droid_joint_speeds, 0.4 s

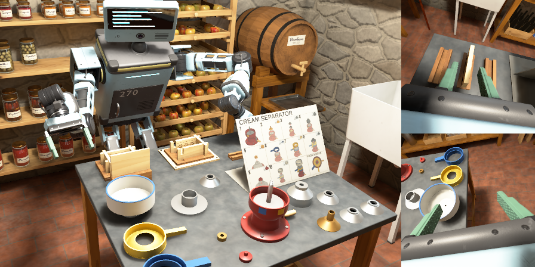R joints 92 15 22 79 16 -98 151, 705 -453 249, 75 12 -65, 15 -99 0, 110. L joints 134 45 -119 99 -116 111 141, 532 427 111, 0 79 -61, 100 0 0, 40. Torso joints 349. Base. Camera 1888 -671 892, -77 45 -44, 49 87 5

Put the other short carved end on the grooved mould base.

[0.00, 0.00, 0.00, 0.00, 0.00, 0.00, 0.00, 0.00, -0.13, 0.10, -0.10, -0.13, -0.22, -0.23, -0.09, 0.67, 0.000, 0.000, 0.000, 0.000]
